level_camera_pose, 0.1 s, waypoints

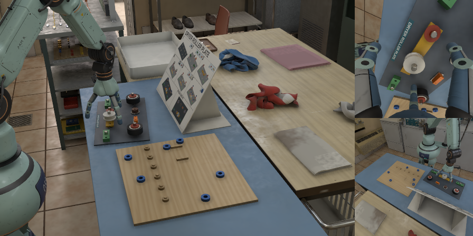R -296 780 1529, -1 100 1, 99 1 13, 142, tips 0 -81 147, 70 40 147, -70 40 147. Base. Camera 1685, -2 47 88, 100 4 0
R426695632499600501599501513142t500500500i500500500m500500500 B500500500

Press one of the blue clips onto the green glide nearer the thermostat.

R427692632499600501599501513122t500513500i491495500m509495500
